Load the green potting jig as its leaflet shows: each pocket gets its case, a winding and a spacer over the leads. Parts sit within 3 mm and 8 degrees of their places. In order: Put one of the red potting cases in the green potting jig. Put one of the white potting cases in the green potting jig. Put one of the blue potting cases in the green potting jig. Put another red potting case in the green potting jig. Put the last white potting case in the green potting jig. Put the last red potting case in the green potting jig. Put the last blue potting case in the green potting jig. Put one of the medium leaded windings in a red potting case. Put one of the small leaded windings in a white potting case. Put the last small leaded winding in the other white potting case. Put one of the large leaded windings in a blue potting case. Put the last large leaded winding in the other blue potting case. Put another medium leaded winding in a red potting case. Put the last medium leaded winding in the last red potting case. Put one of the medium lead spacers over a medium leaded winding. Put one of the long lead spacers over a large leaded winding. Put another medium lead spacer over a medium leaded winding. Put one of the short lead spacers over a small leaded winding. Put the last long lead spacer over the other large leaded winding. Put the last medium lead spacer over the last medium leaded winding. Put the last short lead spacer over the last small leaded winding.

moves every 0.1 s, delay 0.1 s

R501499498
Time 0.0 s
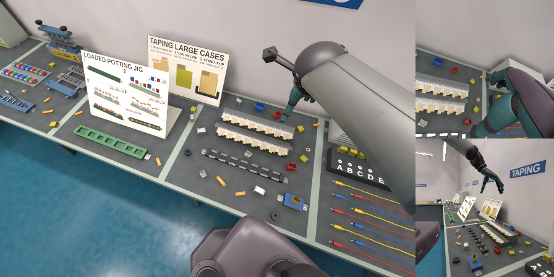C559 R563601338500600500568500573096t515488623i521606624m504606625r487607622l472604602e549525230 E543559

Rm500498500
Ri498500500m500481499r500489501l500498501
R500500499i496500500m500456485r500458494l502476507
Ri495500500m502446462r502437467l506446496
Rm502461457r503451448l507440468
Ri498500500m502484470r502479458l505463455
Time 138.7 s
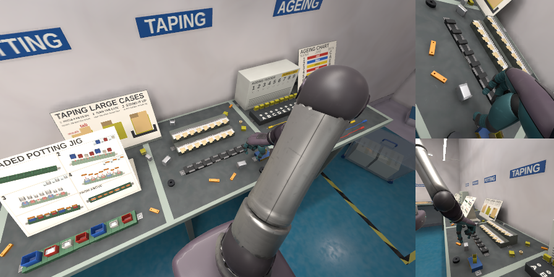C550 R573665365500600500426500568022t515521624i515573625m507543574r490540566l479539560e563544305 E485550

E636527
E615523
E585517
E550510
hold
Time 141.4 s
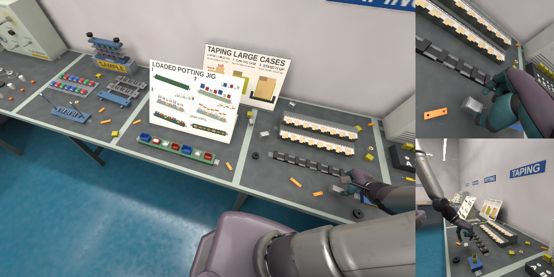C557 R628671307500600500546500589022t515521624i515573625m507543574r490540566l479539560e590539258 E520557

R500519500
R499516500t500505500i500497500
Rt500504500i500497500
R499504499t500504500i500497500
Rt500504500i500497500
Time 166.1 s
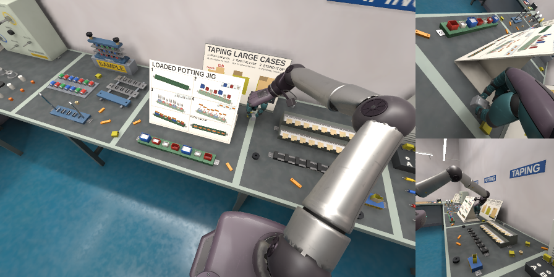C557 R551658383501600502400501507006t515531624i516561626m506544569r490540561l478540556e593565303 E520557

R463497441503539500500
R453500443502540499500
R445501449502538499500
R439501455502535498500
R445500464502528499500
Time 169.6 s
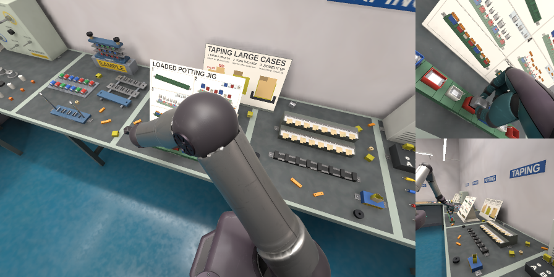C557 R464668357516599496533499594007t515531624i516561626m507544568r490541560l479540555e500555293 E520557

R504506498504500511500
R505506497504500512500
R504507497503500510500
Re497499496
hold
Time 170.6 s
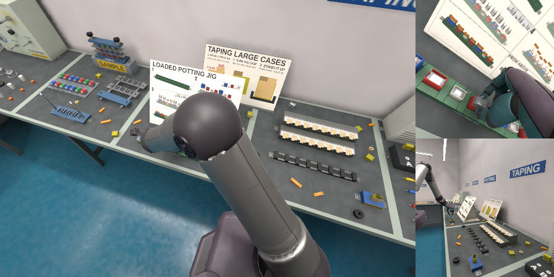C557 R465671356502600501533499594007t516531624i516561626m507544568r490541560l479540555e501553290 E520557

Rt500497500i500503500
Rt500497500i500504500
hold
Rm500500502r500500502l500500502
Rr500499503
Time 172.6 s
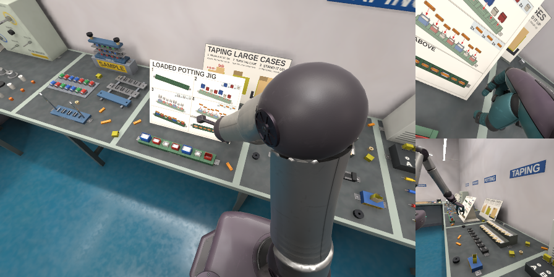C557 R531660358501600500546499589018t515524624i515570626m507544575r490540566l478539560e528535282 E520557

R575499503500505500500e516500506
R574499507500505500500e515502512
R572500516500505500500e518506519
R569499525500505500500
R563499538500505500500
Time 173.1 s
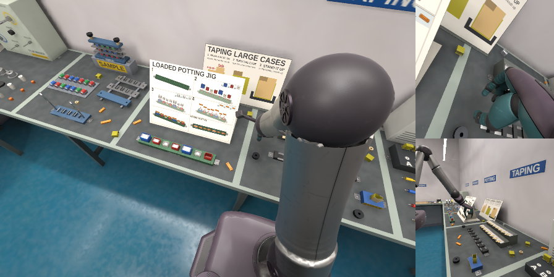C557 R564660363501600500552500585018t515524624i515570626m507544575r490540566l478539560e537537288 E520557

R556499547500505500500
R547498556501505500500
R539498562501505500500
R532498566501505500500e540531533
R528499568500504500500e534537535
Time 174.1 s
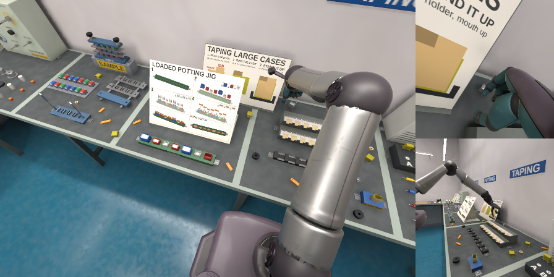C557 R600660417500600499565501576018t515524624i515570626m507544575r490540566l478539560e574567316 E520557

R550514521501504500500e523544515
R537520509
R520521503501501499500
R507515500
hold
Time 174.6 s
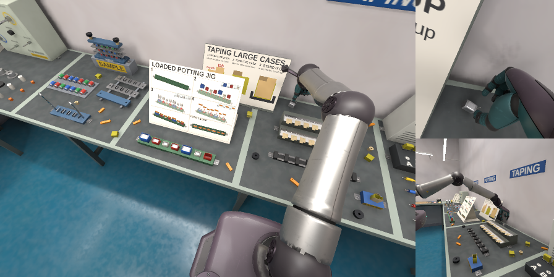C557 R614668423500600499567501574018t515524624i515570626m507544575r490540566l478539560e581581320 E520557

hold
hold
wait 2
R499499499
hold
hold
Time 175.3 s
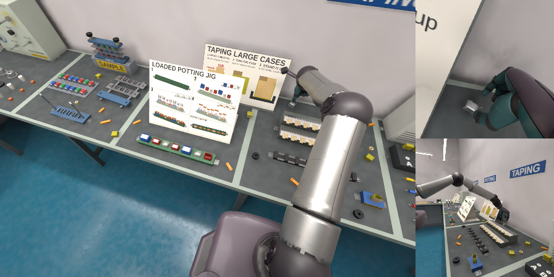C557 R614668423500600500567500574018t515524624i515570626m507544575r490540566l478539560e580581321 E520557

hold
R500507498500501500500
R500514498
R500520499
R500521499500501500500t500505500i500493499
R500519499
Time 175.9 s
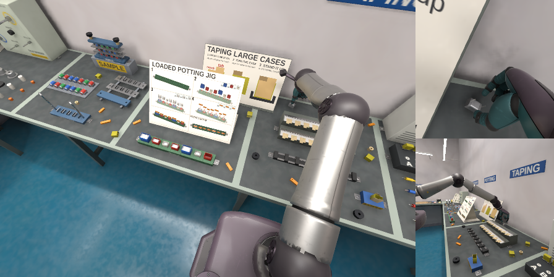C557 R614673423500600499568500573018t515524624i515570626m507544575r490540566l478539560e580584322 E520557

R500515499t500505500i500494500
R500509499t500504500i500496500
Rt500504500i501496500
Rt500504500i501495500
Rt500501500i500498500
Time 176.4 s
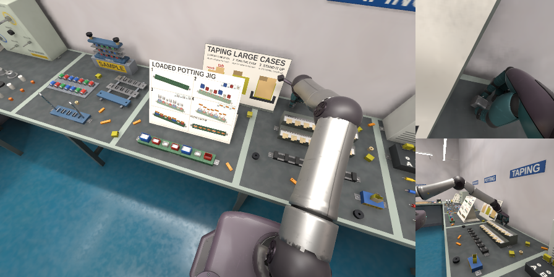C557 R614679423500600499568500573007t515531625i516562626m507544575r490540566l478539560e580587323 E520557

Rt500504499i500496499m500500498r500501498l501500498
Ri500496498m500500497r500500497
Rt500506498i501494498m500500497l500500497
R500497498m500500497r500500497
R500487498m500500497l500500498
R500474498r499501498
R496457495e496473490
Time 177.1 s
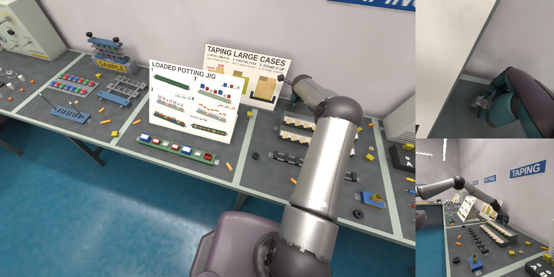C557 R614676423500600499568500573006t515531624i516561625m507544570r490540561l479540556e580584322 E520557

R489447488e493460484
R475451474500497499500e486446477
R461464460499495499500e480441472
R451481449498493499500e473444470
R446492445497493498500
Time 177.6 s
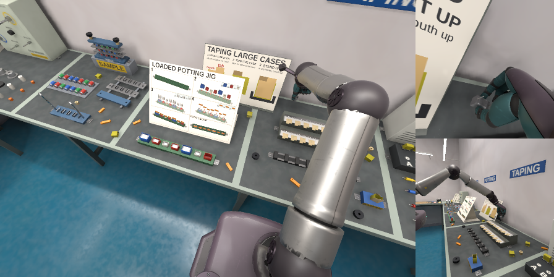C557 R604658413502600499566500576006t515531624i516561625m507544569r490541561l478540556e573561312 E520557

R444499445497493498500
R443500446498493498500
R442500448498493499500e461468475
R440500449498493499500
R438500452498493498500
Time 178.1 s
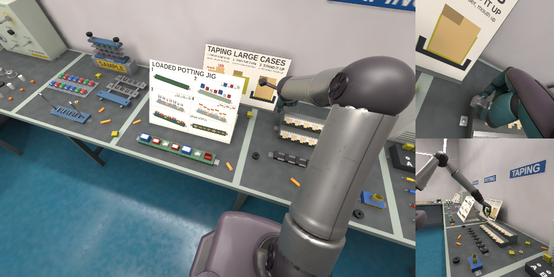C557 R579656389505600497557500582006t515531624i516561625m507544569r490541561l478540556e555544300 E520557

R437500454498493498500
R436500456498493498500
R435500458498493498500t501505499m500500499
R433500460498494498500e473490480
R432500462498494498500e475492482
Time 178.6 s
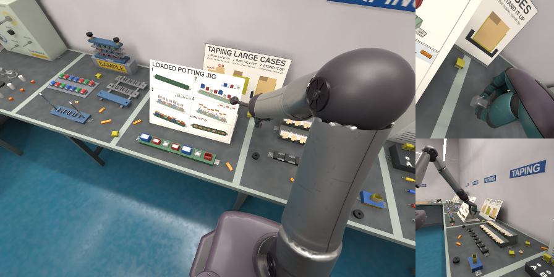C557 R550656370509600495548500588006t515531624i516561625m507544569r490541561l478540556e541537289 E520557

R432500463498493498500e477494484
R433500463498493498500
R432500463498493498500
R433502463499494498500
R438509465499494498500
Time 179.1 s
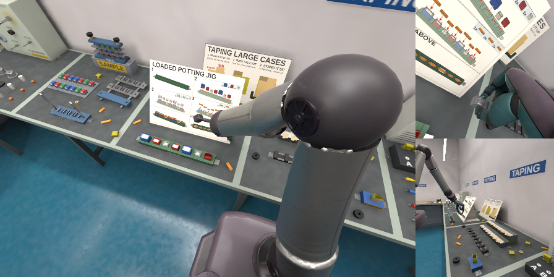C557 R519657354513599494538501592007t515531624i516561625m507544568r490541561l478540556e531535283 E520557

R447517470499494498500
R465523479
R481523489499498500500
R494516495
hold
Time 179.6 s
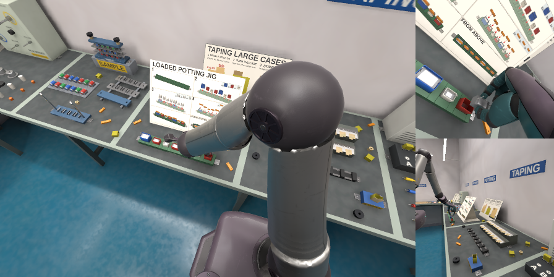C557 R501665344515599494533501595007t515531624i516561625m507544568r490541561l478540556e523539288 E520557

hold
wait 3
R501499500
hold
hold
hold
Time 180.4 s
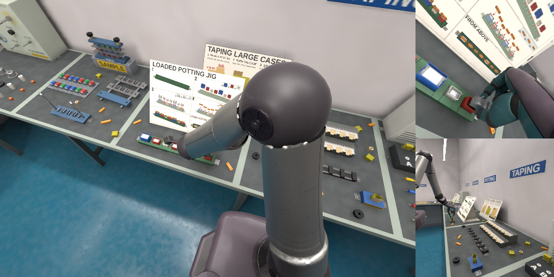C557 R501666344515599494532501595007t515531624i516561625m507544568r490541561l478540556e523540288 E520557

R501502499
R501504499501501499500
R501505499
R500504500
R499504500
R498504500500500501500
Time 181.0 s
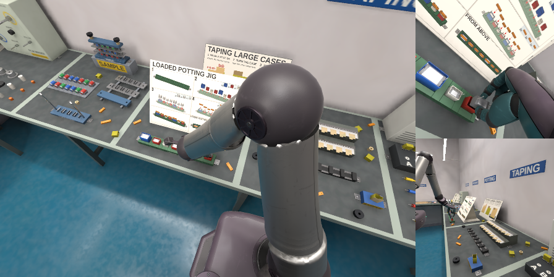C557 R501668344516599494533500594007t515531624i516561625m507544568r490541561l478540556e521541289 E520557

R500505499502500506500
R504505498504500511500t502506499i500495499e500497494
R506506497504500512500
R505506497503500510500
R502505497
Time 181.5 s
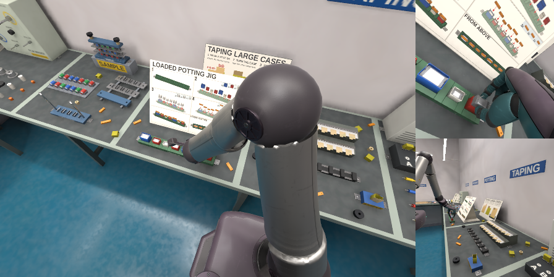C557 R501670344504600498533500594006t516532624i515561626m507544568r490541561l478540556e521540288 E520557

hold
hold
hold
Rt500504499i501496499
Rt500501500i500499500
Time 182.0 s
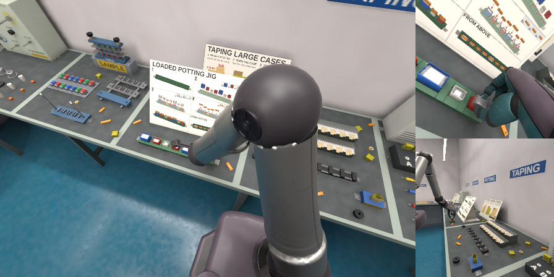C557 R501672344501600499533501594006t516532625i515561626m507544568r490541561l478540556e521540288 E520557

Rt500499500i500501500
Rt500497500i499503500
Rt500496500i499504500
hold
Rt500499500i500502500m500500502r500500502l500500502
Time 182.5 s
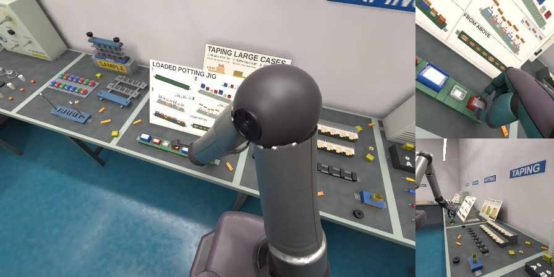C557 R501672344501600499533501594012t516528625i515565626m507544568r490541561l478540556e521540288 E520557

Rt499500500
Rr500500502l501499502
Rm499500502r500500502l500500502
R501498499t500497500i500503500r500500502l500500502
R503491498m500500502r500500502
R507483497500502500500m500500502r500500502l501500501
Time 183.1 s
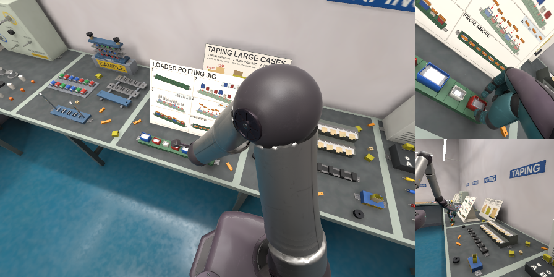C557 R502671344501600499533501594016t515525625i515568626m506544572r490540565l478539559e521540288 E520557

R514479494501511500500m500500502
R522481490501522500500
R531487486500531501500
R537493484500535501500t500502500i500498500
R538500484500537500500
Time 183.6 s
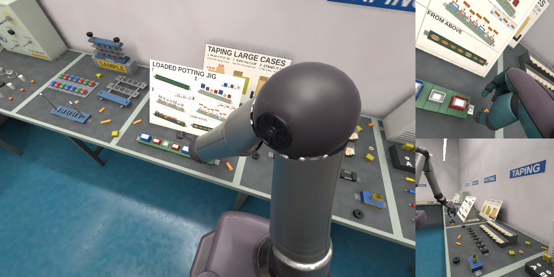C557 R512664340500600499563501578017t515525625i515569626m506544574r490540566l479539560e526536283 E520557

R534507485500535500500
R528516487500528500500
R523523490500518499500e487512517
R515525493500509499500
R508522496
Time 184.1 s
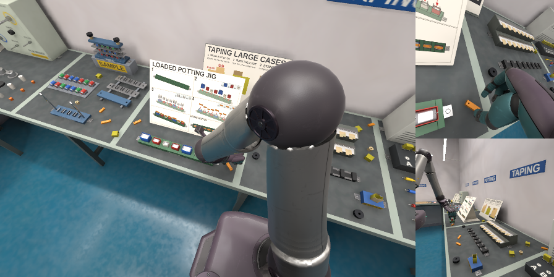C557 R524671335500600500587500549015t516526625i515567626m506544574r490540566l479539560e523540288 E520557

R503514498500501500500
hold
hold
hold
R500506499
R500514499t499506500i500493500
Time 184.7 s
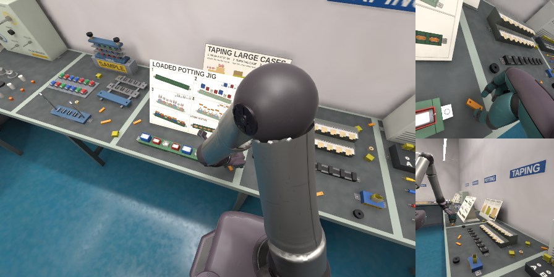C557 R524675334500600500588500548015t516526625i515567626m506544574r490540566l479539560e521542291 E520557

R500518499500501500500
R501517499t500506499i501492499
R501510499t500506500i501492500
Ri501494500
Rt500500499i500499499
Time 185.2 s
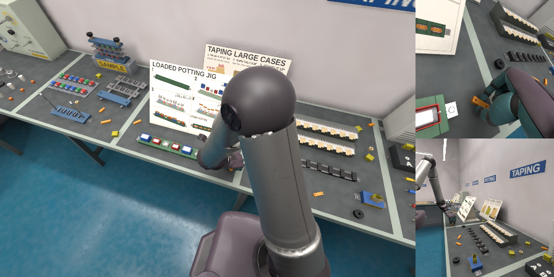C557 R524681334500600500588500547003t515533625i516557626m506544574r490540566l479539560e518546295 E520557

R500502498t500502498i500498498m500499499r500500499l500500499
Rm500499498r500500498l500500498
Rt501505499i501494499m500500497r500500497
Rl500500498
R500500499
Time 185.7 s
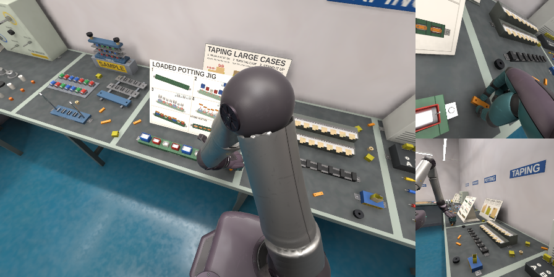C557 R524681334500600500588500547002t515534624i516557626m506544571r490540564l479539558e517546295 E520557

R500491499
R499480499
R497462500
R491452502500498500500
R476452508500492500500
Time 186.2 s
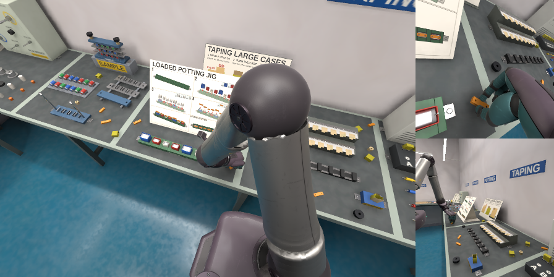C557 R523672335500600500588500547002t515533624i516557626m506544571r490540563l478539557e524539288 E520557

R459461514500485500500e507487478
R444476520500479501500e494498492
R437488522500477501500
R435497523500477500500
R435499524500477500500
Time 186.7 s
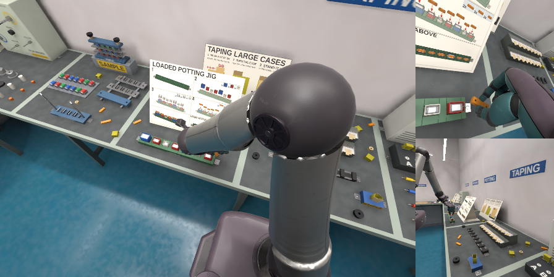C557 R502659343500600499573501569002t515533624i516557626m506544571r490540563l478539557e522538285 E520557

R434500524500477501500
R435500523500478501500e480517515
R440503521500479501500e479518515
R447506518501481501500
R462511513501486501500
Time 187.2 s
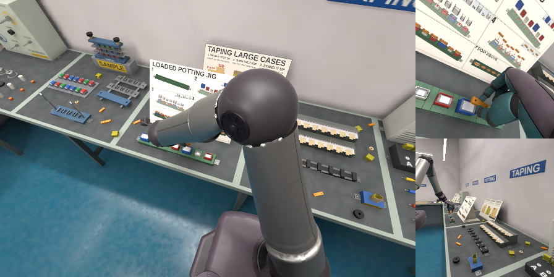C557 R473660353500600498545501589002t515533624i516557626m506544571r490540563l478539557e514546293 E520557

R476514508501491501500
R490511504500495501500
hold
R500500499
hold
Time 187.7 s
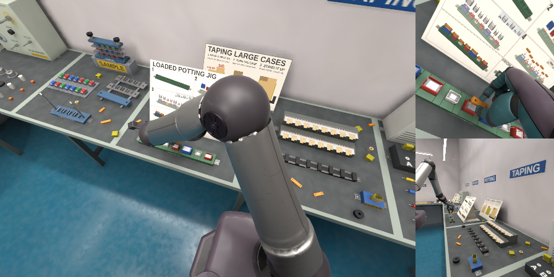C557 R465665357500600499534501594002t515533624i516557626m506544571r490540563l478539557e511550296 E520557

hold
R501502499502500500500
R501504499503500499500
R501506498
R501506498
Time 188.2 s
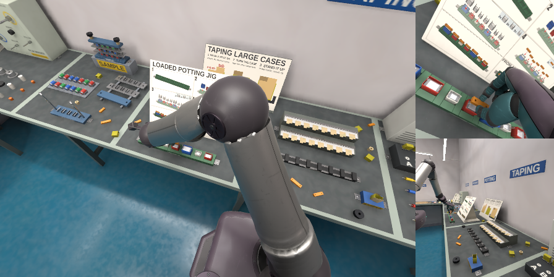C557 R465666357500600501534499594002t515533624i516557626m506544571r490540563l478539557e509550295 E520557

R501507499
R501508499
R500509499
R500508499
R501505499
